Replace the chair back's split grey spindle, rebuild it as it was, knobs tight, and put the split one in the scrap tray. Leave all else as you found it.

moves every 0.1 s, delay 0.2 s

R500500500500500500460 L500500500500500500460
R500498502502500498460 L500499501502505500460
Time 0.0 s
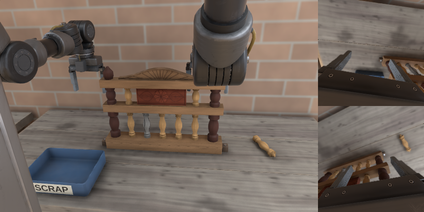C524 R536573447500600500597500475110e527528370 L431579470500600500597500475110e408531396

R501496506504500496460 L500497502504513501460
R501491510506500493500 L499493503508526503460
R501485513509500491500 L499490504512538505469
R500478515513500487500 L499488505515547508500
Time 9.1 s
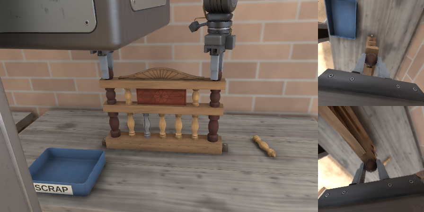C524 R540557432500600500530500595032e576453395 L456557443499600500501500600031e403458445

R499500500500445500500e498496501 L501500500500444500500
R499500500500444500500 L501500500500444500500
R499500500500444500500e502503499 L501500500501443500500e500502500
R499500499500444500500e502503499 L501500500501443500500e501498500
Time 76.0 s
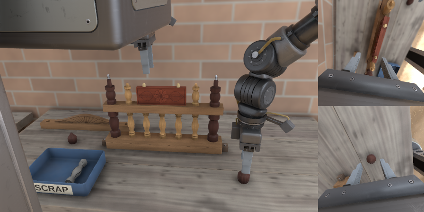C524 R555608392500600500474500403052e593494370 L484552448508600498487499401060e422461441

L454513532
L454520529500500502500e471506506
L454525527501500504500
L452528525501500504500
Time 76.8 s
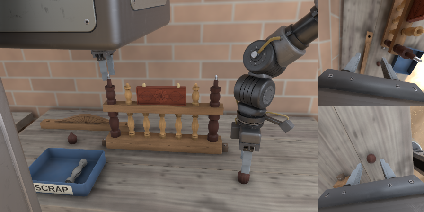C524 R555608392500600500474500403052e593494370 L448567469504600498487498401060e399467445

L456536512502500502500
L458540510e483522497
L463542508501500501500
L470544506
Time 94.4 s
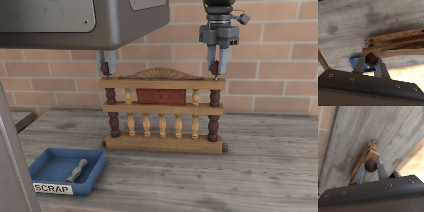C524 R540552432501600500558500418030e577454394 L456553443499600500586501449031e401459445

hold
hold
hold
hold
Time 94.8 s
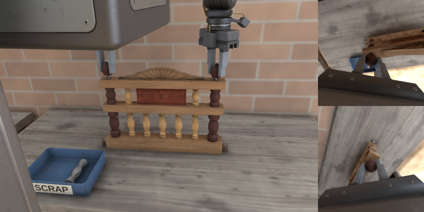C524 R540554432501600500558500419030e577455394 L456553443500600500586501449031e401459445

hold
hold
R500499499 L499499499
hold
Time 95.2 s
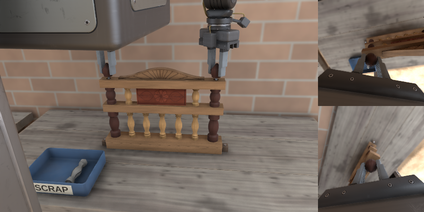C524 R540554432501600500558500418030e577455394 L456554443499600500586501449031e401460445

hold
hold
R499502500 L499503499
R499505500500502500500 L499505499500502500500
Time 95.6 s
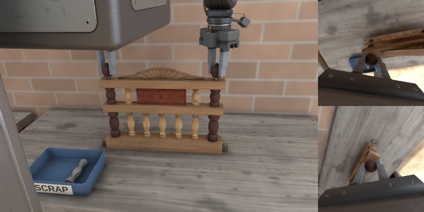C524 R541554432500600500558500418030e577455394 L456554443500600500586501449031e401460445

R500505500500512500500 L499505499500511500500e502498500
R500502500501524500500 L499502499499524500500
R500501500501540500500 L499500499499540501500
R500501500500551500500 L499500499499551501500
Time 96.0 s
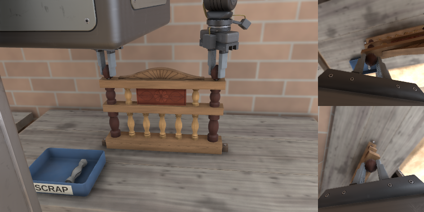C524 R540555432500600500549500413030e577456394 L456555443500600500580500440031e401460445

R500501500501557500500 L499500499499557500500e504489499
R500501500501558500500 L499500499500558500500
R500501500501558500500 L499500499500558500500
R500501500501559500500e502505498 L498500499499559500500e506488498
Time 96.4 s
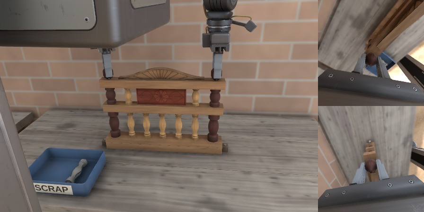C524 R540555432500600500472500404030e579461393 L456555443500600500513500401031e403455445

R500501500501559500500e500498500 L498500499499559500500e503491499
R500501500501559500500 L498500499500559501500e507487498
R500501500500558500500e501504500 L498500499500558501500
R500501500500558500500e500500501 L499500499499559501500
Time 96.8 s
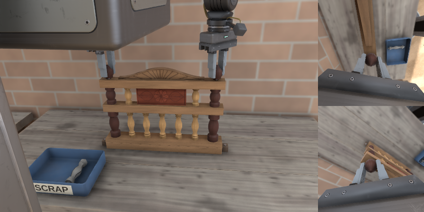C524 R540555432500600500411500455030e579462393 L456555443500600500437500422031e405451444

R500501500500559500500 L499500499499559501500
R500501500500558500500e500500501 L499500499499558500500
R500501500500559500500e499498501 L498500499499559500500e503497499
R500501500500558500500 L499500499500559501500
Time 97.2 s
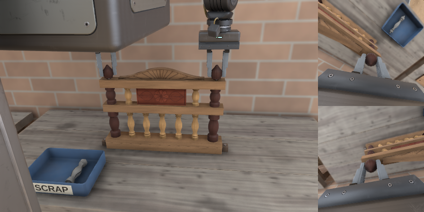C524 R540556432500600500403500523030e579462393 L456555443500600500402500481031e407448444

R500501500500558500500e500499500 L499500499500559500500e498504501
R500501500500558500500 L499500499500559500500
R500501500500559500500e500502500 L499500499500559501500e498503501
R500501500500558500500e500500501 L499500499500559501500
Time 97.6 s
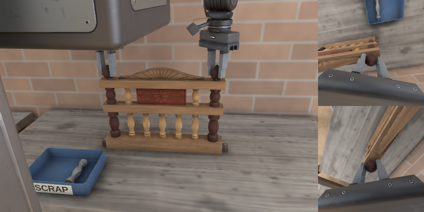C524 R540556432500600500450500587030e579462393 L456555443500600500419500558031e408447443

R500501500500558500500e499499501 L499500499499559500500e500501500
R500501500500559500500e500501500 L499500499499559500500e500500500
R500501500500558500500e500499501 L499500499500558500500
R500501500500558500500 L499500499500559500500e500501500
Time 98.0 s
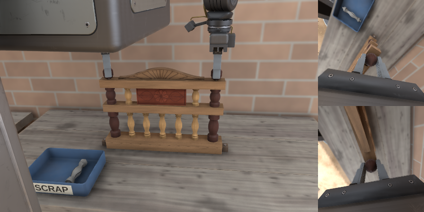C524 R540556432500600500538500592030e579462393 L456555443500600500497500600031e408447443

R500501500500558500500e500500501 L499500499499559501500
R500501500500558500500e499499501 L499500499499559501500e499503501
R500501500500558500500 L499500499499559500500
R500501500500557500500 L499500499499557500500
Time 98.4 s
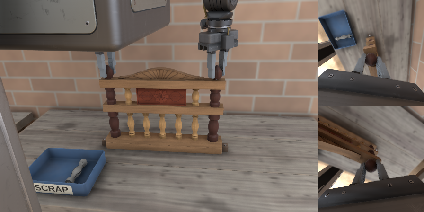C524 R540556432500600500593500537030e579462393 L456555443500600500570500571031e409447443

R500501500500547500500 L499500499500547501500
R500501500500535500511e500503500 L499500499500535501510
R500501500500518500500
R500501500500501500500 L498500499499501500500
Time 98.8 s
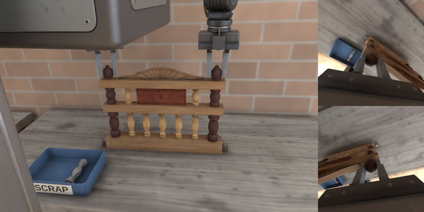C524 R540556432500600500596500471030e580465392 L456555443500600501599500513031e410445443

R500501500500476500500 L499500500500476500500
R500500500500455499500 L500500500500455500500
R499499500500443499500 L501500500500443500500
R499499500500441500500e499489503 L500500500500441500500
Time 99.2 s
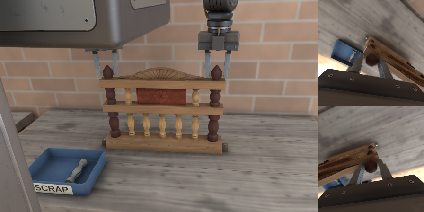C524 R540556432500600500599500486041e580464392 L456556443500600500596500528041e409445443

R500500499500441500500 L500500500500441500500
R500500499500441500500 L500500500500442500500
R500500499499441500500e496488503 L500500499500441500500
R500499501500441500500 L500500500500440501500
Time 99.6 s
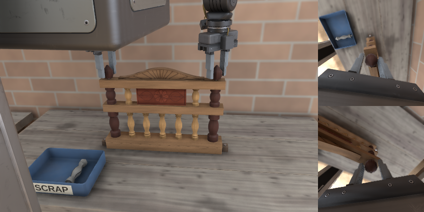C524 R540556432501600500571499570041e578460393 L456556443500600499536501593041e405452444

R500499501500442500500 L500500500500442501500e497510501
R499500500500442500500 L500500500501442500500
R500500499500441500500 L500500499501441500500
R500500500500442500500e496488502 L500500499500441500500
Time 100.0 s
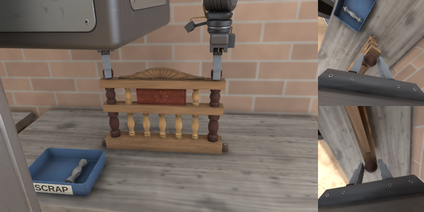C524 R540556432500600500496500600041e577455394 L456556443500600499455500590041e403456445

R500499500500442500500 L500500500500442500500
R500500500500441499500e496493502 L500500500500441500500e498508500
R500500500500442499500 L500500500500442501500
R500500499500441500500 L500500500500441501500e501500500
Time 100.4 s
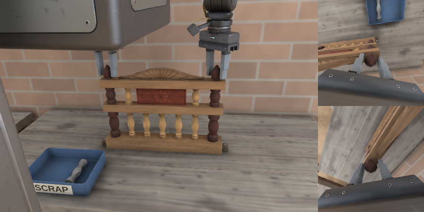C524 R540556432500600500432500573041e575452395 L456556443500600499408500538041e401460445

R500500500500441500500e501500499 L500500500501441500500e501500500
R500500499500441500500 L500499500501441500500
R500500499499441500500e501503500 L500500499500441500500e499499501
R500499500499442500500 L499500500500441500500
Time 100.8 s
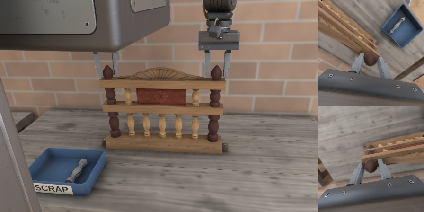C524 R540556432500600501400500500041e574450395 L456555443500600500409500458041e401461445

R500500501500441500500e500499500 L500500500500441500500e501498500
R500500500500441500500e502502499 L500500500500441500500e501497500
R500500499500441500500 L500499500500441500500
R500500499500441500500e500502500 L500500499500441500500e501497500
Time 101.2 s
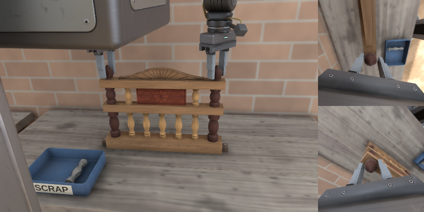C524 R540556432500600500440500420041e574451395 L456556443500600500479500402041e401461445

R500500500500441500500 L500501499500441500500e502497500
R500499500500442500500 L500499501500441501500
R500499500500442500500 L500500500500441500500
R499500500500445500475 L500500500500445500475
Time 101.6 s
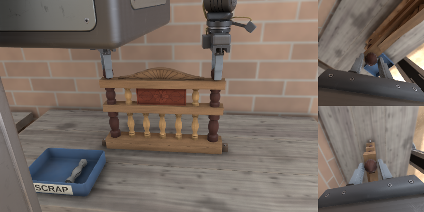C524 R540556432500600500518500402041e574449396 L456555443500600500558500418041e401461445

R499500500500462500500 L500500499500463500500e499504500
R500500500500482500500 L500500500500482500500
hold
hold
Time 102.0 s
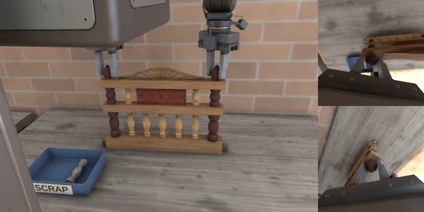C524 R540556432500600500566500424032e572447396 L456556443500600500591500459032e400464445

R500500500500500500500
hold
hold
hold
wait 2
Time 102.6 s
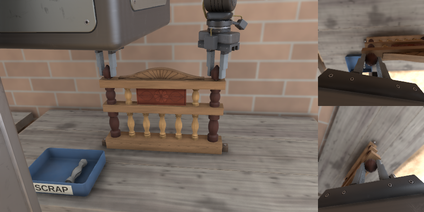C524 R540556432500600500567500426031e572446396 L456556443500600500592500461031e400464445

hold
hold
R501501501
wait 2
R501501501500512500500 L499500500500511500500
R501501500500525500500 L499500500500525500500
R501501500500541500500 L499500500500541500500
R501501500500552500500 L499500500500552500500
R501501500500558500500 L499500500500557500500e503488500
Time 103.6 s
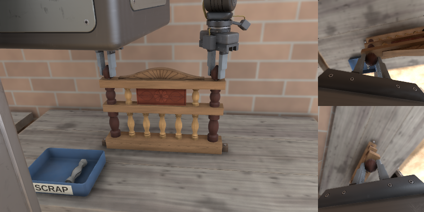C524 R540556432500600500549500413031e573447396 L456556443500600500581500442031e400463445

R501501500500559500500 L500500500500559500500
R501501500500559500500 L500500500500559500500
R501501500500559500500 L500500500500559500500e505489499
R501501500500559500500 L500500499500559500500
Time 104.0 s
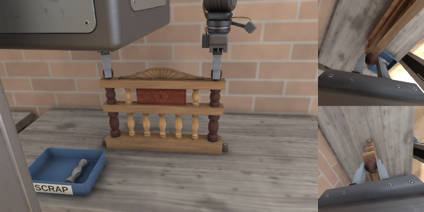C524 R540556432500600500463500407031e576453395 L456556443500600500505500400031e402459445

R501501500500559500500 L500500499500559500500
R500501500500559500500e505509498 L500500499499559500500e507487498
R500501499501559500500 L499500499499559500500
R500501499500559500500 L499500498500559500500
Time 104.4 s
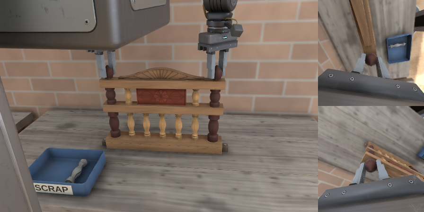C524 R540556432500600500411500455031e577457394 L456556443500600500438500421031e403455445

R500501499500559500500 L499500498500559500500
R500501499500558500500 L499500498499558501500e510487497
R500501499500559500500e502509498 L499500498499559501500
R500501499500559500500e499500501 L499500498500559500500e506494498
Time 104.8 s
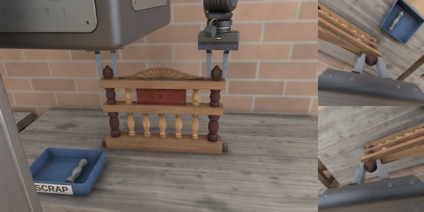C524 R540556432500600500410500544031e579462393 L456556443500600500400500502031e407449444

R500501499500559500500 L498500498499559500500e500500500
R499501499500559500500 L498500498499559501500
R499501500500559500500e500500500 L498500498500558501500e501500500
R499501500501558500500 L498500499500558500500
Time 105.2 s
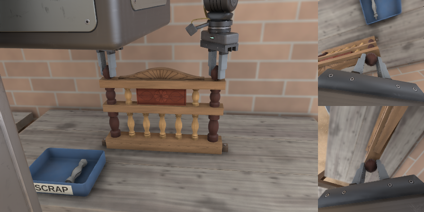C524 R541556432500600500462500592031e579463393 L456556443500600500426500568031e408447443

R499501500500559500500e499499500 L498500499499559500500e497504501
R499501500500559500500e499498501 L498500499500560501500
R499501500501559500500 L498500499500559501500e498502501
R499501500501559500500e500500501 L498500499499558501500
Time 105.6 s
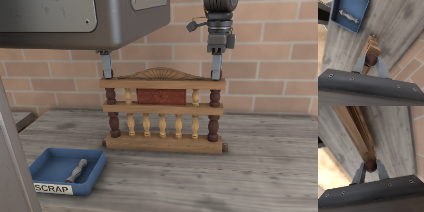C524 R541556432500600500541500591031e579463393 L456556443500600500499500600031e408447443

R500501501500559500500e499499501 L498500500499559501500e500499500
R500501501500559500500 L498500500500559500500e499501500
R500501501501557500500 L498500500500557501500
R500501501501548500500 L498500500500548501500
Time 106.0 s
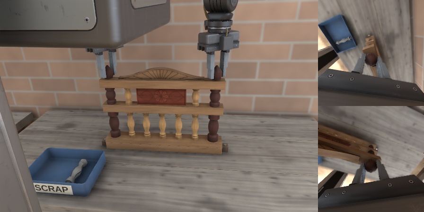C524 R540556432500600500595500533031e579462393 L456556443500600500572500569031e409447443

R500501501500535500510 L498500500500535501510
R500501501500518500500 L498500500500518501500
R500501501500501499500 L499499501500501500500
R500501501500476500500e499493500 L500500501500476500500
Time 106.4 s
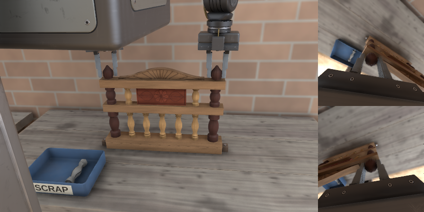C524 R540556432500600500596500472036e580466392 L456556443500600500599500515041e410445443

R500500500500455500500 L500500500500455500500
R499499500500443500500 L500500499500443500500
R499499499500440500500 L500500499500441500500
R500499500500441500500e498489502 L500500500500441500500
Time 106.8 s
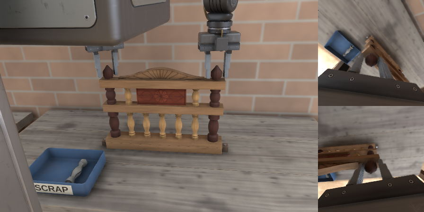C524 R541557432500600500599500512041e579464393 L456556443500600500585500553041e408447443

R500500500500441500500 L500500500500442500500
R500500500500441500500 L500500500500441500500
R500499500500441500500e497488502 L500499500500442501500
R500499500500441500500 L500500499500442501500
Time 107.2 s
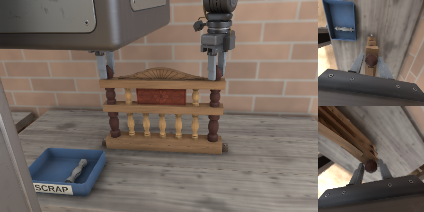C524 R540557432500600500558500581041e578460393 L456556443500600499519501598041e405453444

R500499500500441500500 L500500500501442500500
R500500500500442500500e495488503 L500501500501442500500e495509501
R500500500500441500500 L500500500500442500500
R500500500500441500500 L500500500500441500500
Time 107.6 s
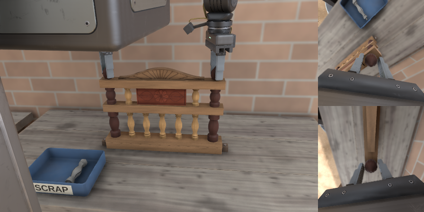C524 R540556432500600500470500595041e576455394 L456556443500600500434500575041e402458445

R500500499500442500500 L500500500500442500500
R500499500500441500500e497496502 L500500500501441501500e499503501
R500500500500440500500 L500500500500441501500e502498500
R500501499500441500500e500502500 L500500500500442500500
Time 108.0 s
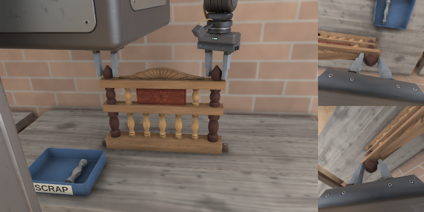C524 R540556432500600500410500543041e575451395 L456556443500600499400500503041e401462445

R500500499500441500500 L500500499500441500500e499501501
R500499500500442500500e501502500 L500499500501442500500e500497501
R500500500500441500500 L500500500500442500500
R500500500500441500500e500500500 L500500500500442500500e501498500
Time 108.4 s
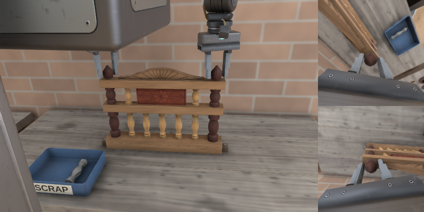C524 R540556432500600500407500463041e574451396 L456556443500600500429500429041e401461445

R500500500500441500500e500501500 L500500500500441500500e501496500
R500500500500441500500 L500499500500441501500
R500500499500441500500e500502500 L500500499500441500500e500500501
R500499500500441500500 L500500499500442500500
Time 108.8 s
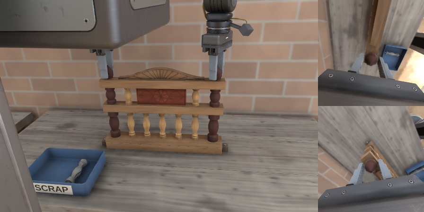C524 R540557432500600500464500407041e574451396 L456556443500600500503500400041e401462445

R500500500500442500500 L500500500500443500500e499503500
R500500500500441500500 L500500500500441500500
R499499500500444500474 L499500500500444500475
R499499500500462500500 L500500500500463500500e499504500
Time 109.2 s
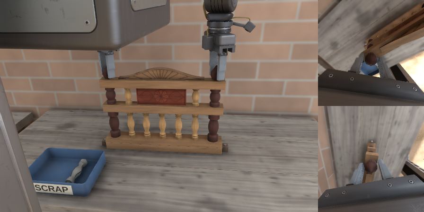C524 R541557432500600500534500406041e574450396 L456556443500600500568500426041e401462445

R500499500500481500500 L500500500500482500500
R500500500 Le502494500
hold
hold
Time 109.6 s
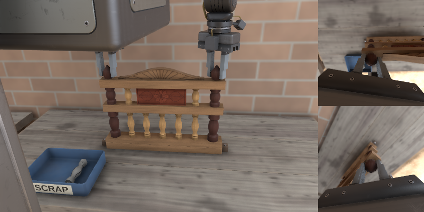C524 R540556432500600500573500431031e572447396 L456556443500600500593500464032e400464445

hold
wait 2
R500500500500512500500 L499499500500511500500
R500500500500525500500 L499500500500524500500
R500500500500540500500 L499500500500539500500
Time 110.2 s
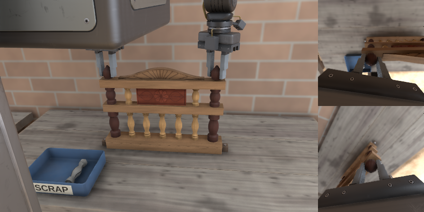C524 R540556432500600500572500430031e572447397 L456556443500600500593500463032e400463445

R500500500500549500500 L499500500500550500500e503490500
R500500500500554500500 L499500500500555500500
R500500500500555500500 L500500500500555500500
R500500500500555500500 L500500500500555500500e506487499
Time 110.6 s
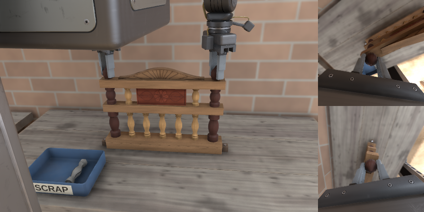C524 R540556432500600500522500402031e574450396 L456556443500600500558500418032e401461445

R500500500500555500500 L500500500500555500500
R500500500500555500500 L500500499500555500500
R500500500500555500500 L500500499500555500500
R500500500500555500500e504507498 L500500499500556500500
